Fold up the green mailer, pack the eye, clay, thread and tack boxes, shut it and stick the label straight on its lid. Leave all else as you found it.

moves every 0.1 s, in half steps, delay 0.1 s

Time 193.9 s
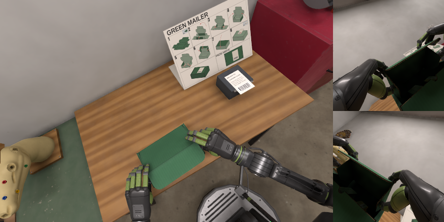C562 R500645293424550540456413523055t516511625i523582626m506581626r490541566l478539560e616658240 L457645266497550587502587450037t514475624i521421626m504425625r488427621l473426609e472641139

Lt501503500i500501500
R499498502
hold
Lt501501500
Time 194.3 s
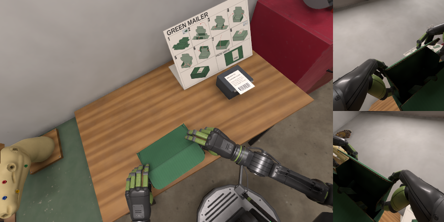C562 R500645294424550540456414523053t515513625i523582626m506581626r490541566l478539560e615658241 L457645266497550587502587450041t514478624i521420626m504424625r488428621l473426609e472641139

hold
Lt501501500
hold
Le491494498
Le484490498
Rt500501499 Le484488498
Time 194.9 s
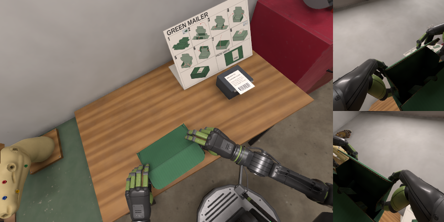C562 R500645294424550540456414523053t515513625i523582626m506581626r490541566l478539560e615658241 L457645266497550587502587450042t514478624i521420626m504424625r488428621l473426609e471641139

hold
Le488490499
R502500501 Le484488498
hold
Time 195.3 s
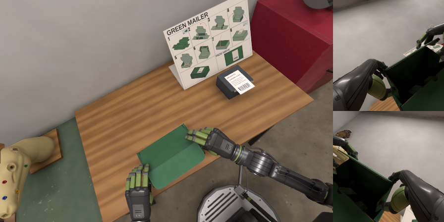C562 R500645294424550540456413523054t515513624i523582626m506581626r490541566l478539560e615658241 L457645266497550587502587450042t514479624i521420626m504424625r488428621l473426609e468639139

Rt501501501 L503500502e486490499
Le483486499
Rt501500501
L502500501e484488500
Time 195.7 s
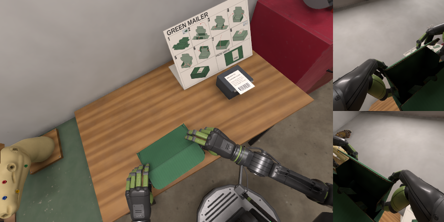C562 R500645294423550540456413523054t515512624i523582626m506581626r490541566l478539560e615658241 L457645266497550587502587450042t514479624i521420626m504424625r488428621l473426609e465636139

Le477482500
Le477482500
Le479482501
L504500501e478480503
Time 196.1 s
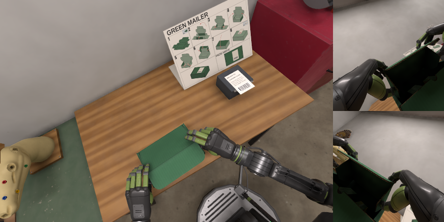C562 R500645294424550540456414523054t515512625i523582626m506581626r490541566l478539560e615658241 L457645266497550587502587450042t514479624i521420626m504424625r488428621l473426609e461633139

Le475476503
Le471474505
L503498502500502500500e468470508
Rt501501499 Le466466511
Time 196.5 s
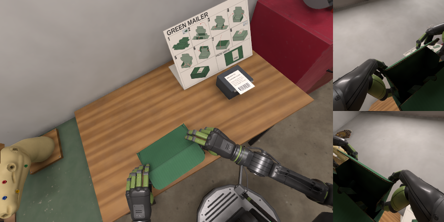C562 R500645294424550540455414523054t515512625i523582626m506581626r490541566l478539560e615658241 L457645266497550587502587450042t514479624i521420626m504424625r488428621l473426609e455628139

Le465464513
Le466464514
Le468464515
Le469466517
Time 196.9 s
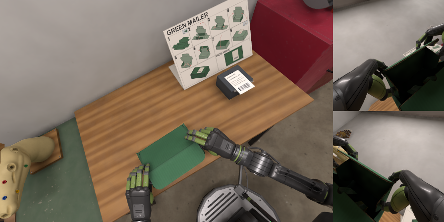C562 R500645294424550540456414523054t515512624i523582626m506581626r490541566l478539560e615658241 L457645266497549587502587451042t514479624i521420626m504424625r488428621l473426609e448620142

R505494504500496497500t502488501i500511500m500512500 L503502500494504501500t501501501m500499500r500499500l500499500e476468512
R510484510498488493500t502484500i500512500m500513500 L502502497487510500500t501505501i499500500m500497500r500495500l500495500
R515472517494478488500t502485500 L502504494478520503500t501508500i500498500m500495500r500491500l500491500
R518466522493470479500t501491499 L503506492469528504500t502508500m500495500r500491500l500491500
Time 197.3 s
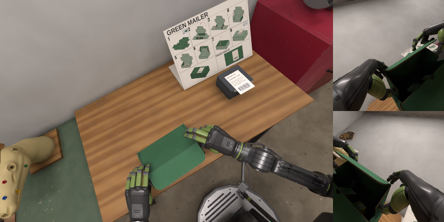C562 R501643295423553535451415521077t516500624i523592626m506592626r490541566l478539560e618657247 L457646265501555584499584445046t513482625i521419626m504422625r487424622l472422609e442613144

R517468524494468475500t499499500 L502508491466528504500t502507500
R510480523493468474500t499504500m500501500 L499510492469522504500
R504486521494470475500e517394638 L499510492471520505500t500501500
R497492523497470475500t499503500e498394616 L499510492473516505500i500503500
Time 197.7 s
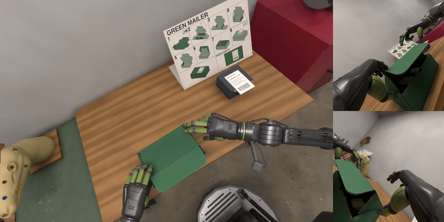C562 R504638299428568515433427512081t516497624i523594626m506594626r490541566l478539560e628640283 L457648263514573567484569429058t515490625i521415626m504418625r487417621l472415609e437602145

R487498523497470475500e482394600 L499510492478512506500i500504500
R483500528498472473500e469396588 L500510490481512505500
R477502533500474474500e457414568 L501506493486508502500i500505500
R470500535501474476500e445440551 L501504496492506501500i500506499e495486509
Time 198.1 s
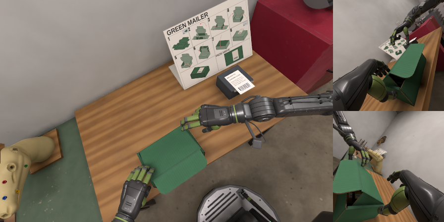C562 R501639304442581500419442497080t515499624i523594626m506594626r490541566l478539560e625618305 L457651261516583554475556421058t515489625i521415626m504418625r487417621l472415609e433592150

R465498531502474478500e436472533 L501502496493504502500
R452502529504470475500e411492527 L500496497
R433510527505468471500 L498486503i500505500
R416520513507470472500 L493476509
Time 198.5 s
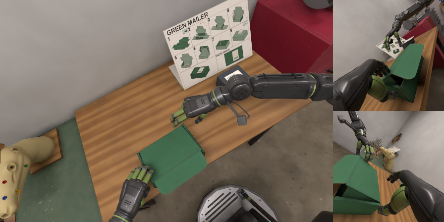C562 R493641312459591491412458478080t515499624i523594626m506594626r490541566l478539560e610610314 L456651261517585550473553420056t515489625i521419625m504418625r487417621l472415609e432589152

R409530500508476473500 L489466514
R414536493510482477500 L489454514
R425540489509484482500 L494442511i500500501
R450542489507490488500 L503426502503500500500
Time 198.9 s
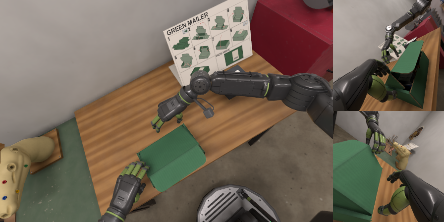C562 R474649312479597490411477461080t515499624i523594626m506594626r490541566l478539560e581609314 L454643264517585550473553420055t515489625i521421625m504418625r487417621l472415609e432584153

R473544492506496492500 L511410496i500497500
R492544494502498497500 L522400494503500500500
R502542494 L530398498506500499500
R505532497 L545418510506500499500
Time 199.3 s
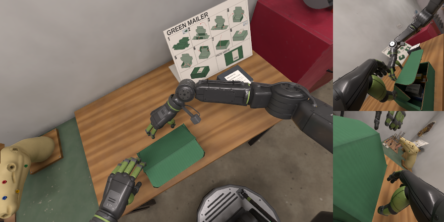C562 R469659310485599492412483456080t515499624i523594626m506594626r490541566l478539560e568610310 L457624263518583552473555421056t515489625i521418625m504418625r487417621l472415609e433573150

R507522495e501506498 L563442527507498498500
R507512495 L576468542507496498500
R507502495 L585486551507496498500
R505498494 L575494546507498498500
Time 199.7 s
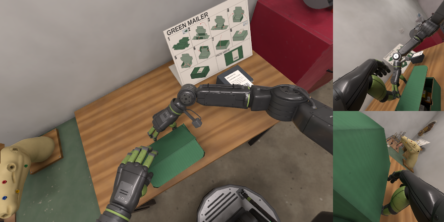C562 R469663309485598492412483456080t515499624i523594626m506594626r490541566l478539560e569612309 L470614270518581556476559423056t515489625i521418625m504418625r487417621l472415609e432568155

R505498494 L560494534507498498500
L535494520
L515496507
hold
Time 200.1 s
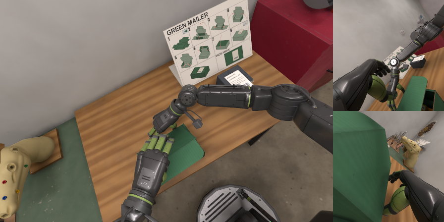C562 R470663308485598492412483456080t514499624i523594626m506594626r490541566l478539560e570613310 L481613277518579559477562425056t515489625i521418625m504418625r487417621l472415609e429571167

hold
Rt502500501
hold
L504498498
Rt502499500
Rt502506501i500498501m500497500r500500499l501500499
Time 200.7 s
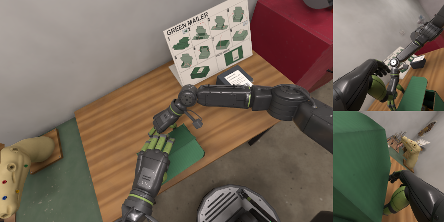C562 R470663308485599492412483456080t514498625i523594626m506594626r490541566l478539560e570613310 L481613277518579559477562425056t515489625i521418625m504418625r487417621l472415609e429572167

Rt502513501i500494501m500494500r500500497l501500497 L503498500
Rt502520500i500491500m500491499
Rt501513500i500494500m500494499r500500497l501500497
R504498498t501503500i500499500m500499500r500500497l501500497 L508508496
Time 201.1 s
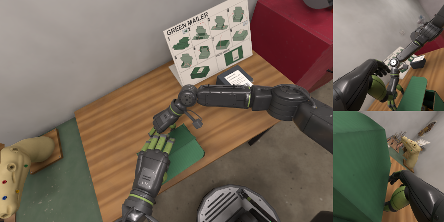C562 R470663308485598492412483456058t515513625i523587626m506587625r490541563l479539557e570613310 L481613277518579559477562425056t515489625i521418625m504418625r487417621l472415609e429572167

Rt500494500i500503500m500504501 L516522492
R506500499t500491500i501504500m500505501r500500497l500500498 L524536488
R507500498t501491500i501504500m500504500l500501498 L528544487
R507500498t501493500i501504500m500503500r499501499l500501499 L527544488
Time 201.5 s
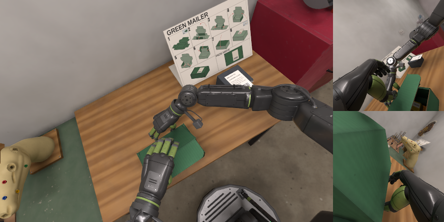C562 R470663308485598492412483456066t514509625i523589626m506590626r491540560l479539554e570613310 L484619275518579559477562425056t515489625i521418625m504418625r487417621l472415609e429576168

Rt501495499l500501501 L522542492
Rt501496499i500502499r500501502l500500502 L514538495500498500500
Rt501496499m500501499r500500502l500499502 L507532498
Rm500501500r500500503l500499502 L504534498500498500500e503524510
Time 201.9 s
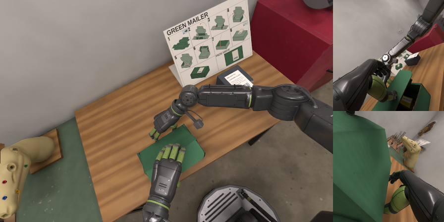C562 R470664308485598492412483456073t514504625i523592626m506592626r490541561l479540555e571613310 L487629274517579559478562424056t515489624i521418625m504418625r487417621l472415609e428585169

Rm500501500l500500502 L504538498500498500500
Rr500500502 L502538504497496500500
Ri501501500l501500501 L499534512496492502500
Rt502498500 L494530518493490502500
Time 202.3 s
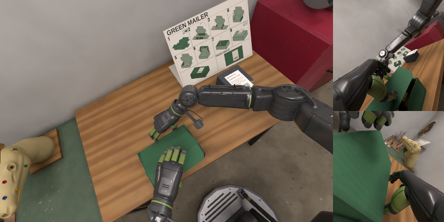C562 R470664308485599492412483456076t513502624i523593625m506593625r490541563l478540557e570613310 L487637274516580558480560423056t515489624i521418625m504418625r487417621l472415609e429590171

Rr500500501l500500501 L490526523490490503500t500499500
L489520524489490504500
L489516524488488503500t498498500
R504498498 L491512521489490504500t497497500
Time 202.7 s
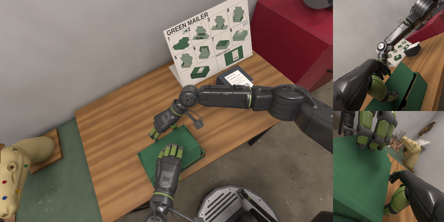C562 R470664308485599492412483456077t514501624i523593625m506593625r490541564l478540558e570613310 L485642278510584553485554417058t517491625i521418625m504418625r487417621l472415609e428590178

L492510517490492503500t497496499
L495506509495496503500
Lt496496500
Lt496496500
